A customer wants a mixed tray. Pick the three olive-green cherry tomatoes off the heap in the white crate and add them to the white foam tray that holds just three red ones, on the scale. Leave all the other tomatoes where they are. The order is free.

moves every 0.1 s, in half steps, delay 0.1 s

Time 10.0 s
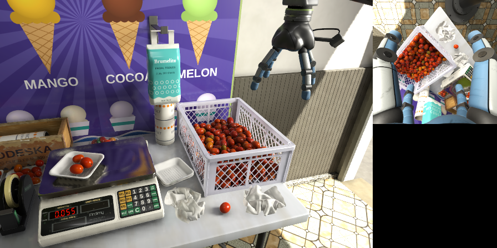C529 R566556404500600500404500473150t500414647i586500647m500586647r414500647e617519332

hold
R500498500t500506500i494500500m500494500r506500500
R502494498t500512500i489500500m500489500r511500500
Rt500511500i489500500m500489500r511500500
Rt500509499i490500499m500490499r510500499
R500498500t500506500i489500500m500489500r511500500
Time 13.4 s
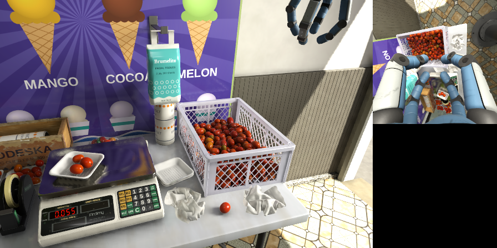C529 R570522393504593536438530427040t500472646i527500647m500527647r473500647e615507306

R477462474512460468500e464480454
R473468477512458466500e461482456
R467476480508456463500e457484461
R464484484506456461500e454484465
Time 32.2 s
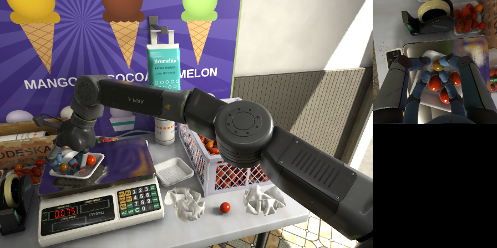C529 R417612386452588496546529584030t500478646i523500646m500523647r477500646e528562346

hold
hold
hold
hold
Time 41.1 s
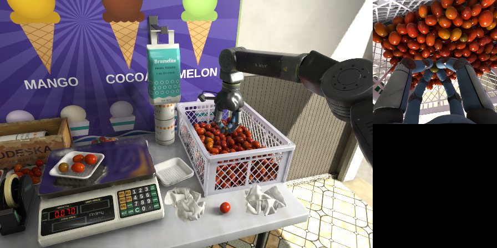C529 R538610444498600503571499570016t500484646i515500645m500516646r483501646e585547364

R441414442511470505500e507430459
R425440424509470505500
R409466412509472505500
R407482412509472505500
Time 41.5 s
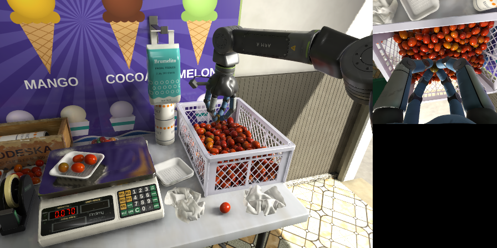C529 R527595433495599508557496582016t500484646i515500645m500516646r483501646e586534357

R400490415509470505500
R396492419509470505500
R391492426509470505500
R387492433511470505500
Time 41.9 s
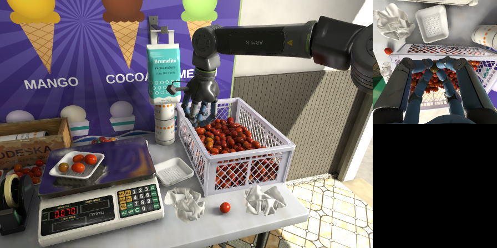C529 R508593418490599513541493591016t500484646i515500645m500516646r483501646e585528352

R384494439511470505500
R381494443509470507500
R379494450509470507500
R378494452509470505500
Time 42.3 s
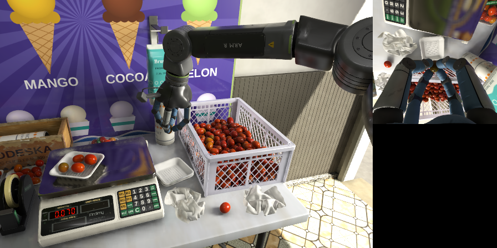C529 R487592407484597516523488596016t500484646i515500645m500516646r483501646e577527351

R376494454511470505500
R376494456509470505500
R376494456511470505500
R378496456511470505500
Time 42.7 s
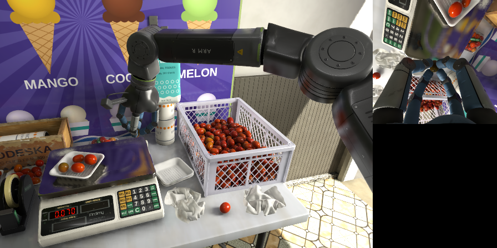C529 R464590399478596518505482598016t500484646i515500645m500516646r483501646e564532351

R380496456511472507500
R387496461509474507500
R406496467507478505500i495499498r507498497
R429498476506482503500
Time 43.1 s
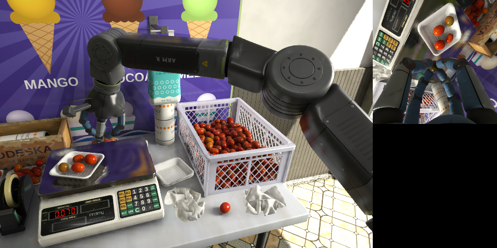C529 R442590391471594519488477596016t500484646i515500645m500516646r483501646e548538349

R460498486
hold
hold
hold
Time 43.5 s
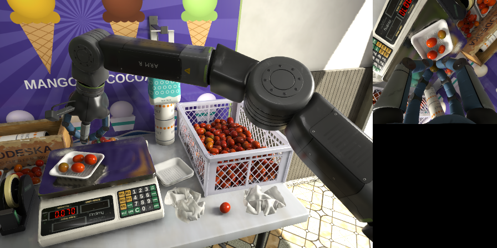C529 R435589389469593520483474595016t500484646i515500645m500515646r483500646e539542346

R495514495499494494500
R491532489500488486500
R484554482499480476500
R482564480501478472500
R484572480501482478500
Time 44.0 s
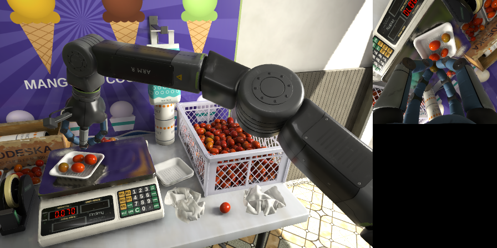C529 R433594387475595518475476594016t500484646i515500645m500515646r483500646e534547344

R488570485500488486500
R495554495
R494540497
R498526498
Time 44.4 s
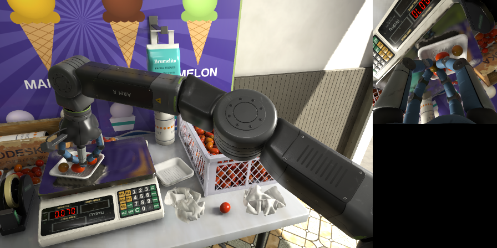C529 R431607384484597516464479591016t500484646i515500645m500515646r483500646e526555340

R498522500
R500514500
hold
hold
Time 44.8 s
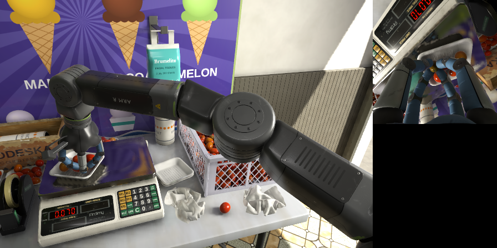C529 R431611384484597516464479591016t500484646i515500645m500515646r483500646e526556341

hold
Rt500504498i496500498m500496498r506499497
Rt500501499i499500499m500499499r502500499
Rt500499500i501500500m500501500r499500500
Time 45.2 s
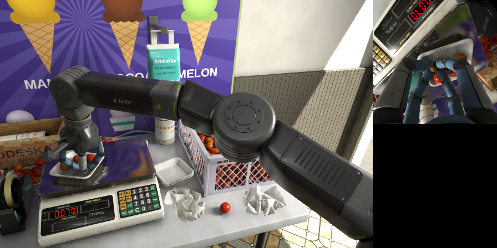C529 R431611384484597516464479591016t500484646i515500645m500516646r483500646e526556341

Rt500499500i501500500m500501500r499500500
Rt500498500i502500500m500502500r498500500
Rt500498500i503500500m500503500r498500500
Rt500498500r497500500
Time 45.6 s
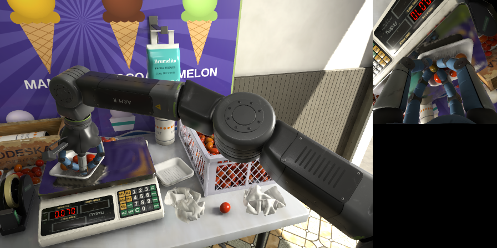C529 R431611384484597516464479591019t500482647i517500645m500517646r482501646e526556341

Rt500498500r498500500
Rm500502500
Rm500501500
hold
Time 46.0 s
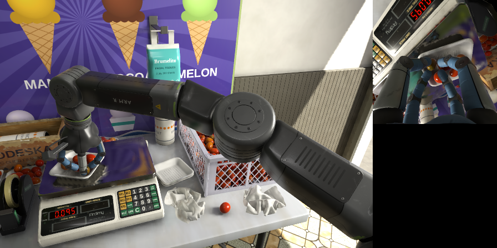C529 R431611384484597516464479591024t500479647i519500645m500520646r479501646e526556341

hold
R502478500t500494500i506500501m500506501r494500500
R508456501i507500501m500507501
R535440510
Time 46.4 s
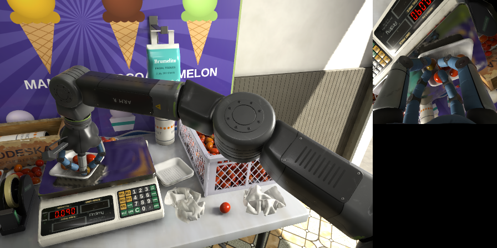C529 R431610384484597516464479591027t500478647i520500645m500521646r478501646e526556341

R567444520502498498500i504500500
R597458535504498496500i502500500e600422547
R611478537r499499500
R619490541504498496500
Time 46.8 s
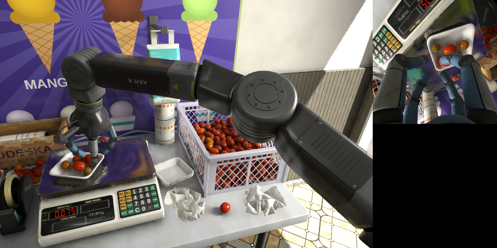C529 R441600387485597517463478590037t500473647i526500646m500527647r473501646e536546346

R621494540502498496500
R619494541504496496500
R620494543504496496500
R619494541503496494500
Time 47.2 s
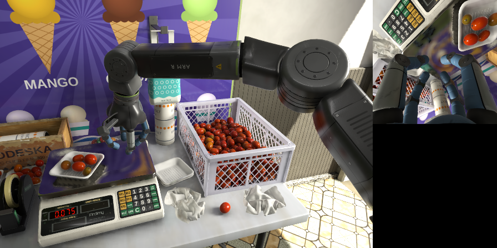C529 R463599395487597519461477589038t500473647i527500646m500527647r473500646e557535352

R619494541
R620494543502498496500
R620494544504498496500
R618492547504496496500
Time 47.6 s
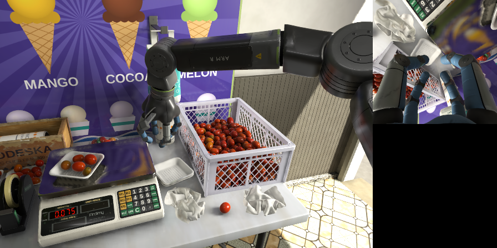C529 R485598402489597521459477588038t500473647i527500646m500527647r473500646e575529352

R615494551503498494500
R612494560503498494500e561488487
R603496569503498494500e549496492
R589496586504496496500
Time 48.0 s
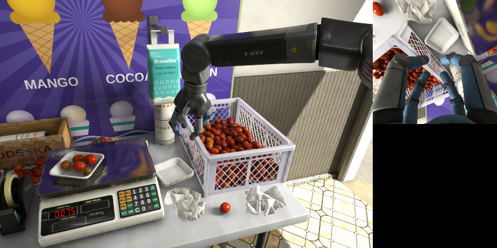C529 R506596412492597523456476587038t500473647i527500646m500527647r473500646e589525349

R572500600504496496500
R553512611504498496500
R537528612504498496500
R527550610505498495500
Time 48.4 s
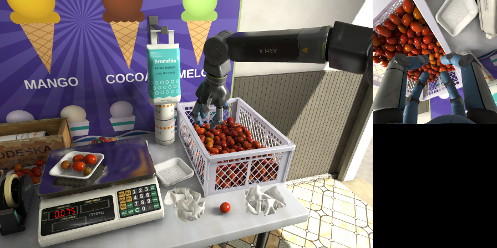C529 R521596429494597524454475585038t500473647i527500646m500527647r473500646e593530353

R522568602505498495500
R519582592505498495500
R518590585505498495500
R517590575505496495500
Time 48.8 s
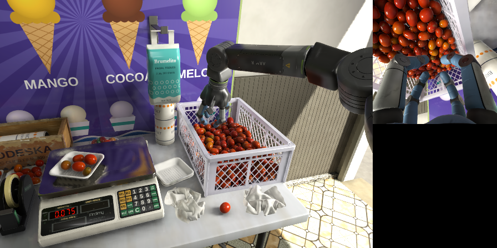C529 R526607448496596527452475584038t500473646i527500646m500527647r473500646e587542362

R514584565
R510566549504498498500
R508548535
R504524518
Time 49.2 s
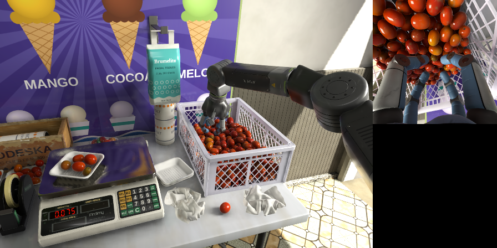C529 R528623460498596528450474583038t500473647i527500646m500527647r473500646e581555367

R503510508
hold
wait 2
R500502500t500505500i496500501m500494500r505500500
R498506504
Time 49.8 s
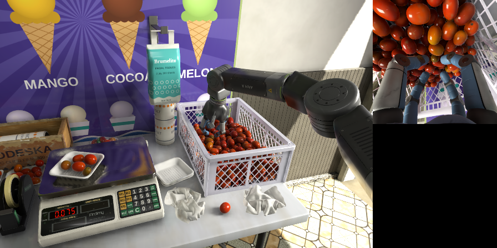C529 R529626463498596529450474582038t500473647i527500646m500527647r473500646e580558368

R499510506t500505500i495500500r505500500
R499512506t500501500i497500499m500497499r502500500
R501510506t500505498i492500497m500492497r507500497
R499510506t500501499i498500499m500498499r501500499
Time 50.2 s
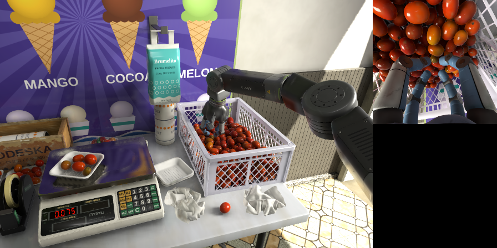C529 R529627463498596529450474582027t500479647i522500647m500521647r478500647e579559368

R499510508t500503499i495500498m500495498r505500498
R501510508t500503499i495500498m500495498r505500498
R501512506
R498512504t500497501i504500502m500505502r497500502
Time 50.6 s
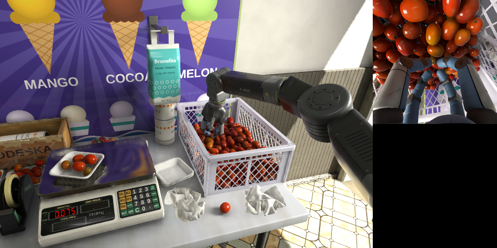C529 R529629465498596529450474582017t500482645i517500644m500515644r483500644e578562369

R498512504t500496502
R500512502
R500512500
R500512500
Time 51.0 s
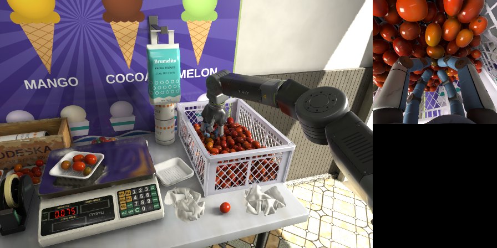C529 R529631465498596529450474582024t500480646i520500646m500519646r481500646e577563369

R500514500i501499501
R500514500
R500516500i502498501
R500516500
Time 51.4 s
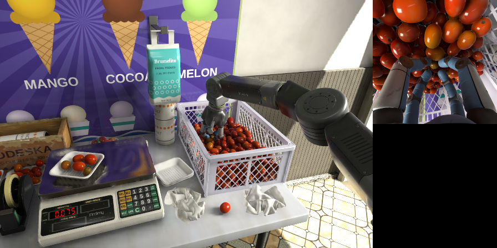C529 R529633466498596529450473582025t500479647i519502646m500520646r480500646e577564369

R500516498i503497501
hold
Ri502496501m499503502
Ri502496501m499504502
